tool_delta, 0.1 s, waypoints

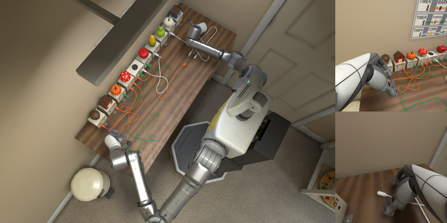R 296 1480 1095, -22 84 49, 91 0 41, 25, tips 15 22 122, 17 79 123, 7 47 80, -11 44 71. L -188 1310 262, 29 84 46, 84 0 -54, 5, tips 17 -36 122, 18 -66 124, 7 -47 80, -11 -44 72. Base. Camera 1513, 5 96 29, 100 -6 0

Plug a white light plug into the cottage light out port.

R508499527500500500493t501505500i500495500m500500500r500500500 L499500500500500499499t500500500i500501500m500500500r500500500 B500501500
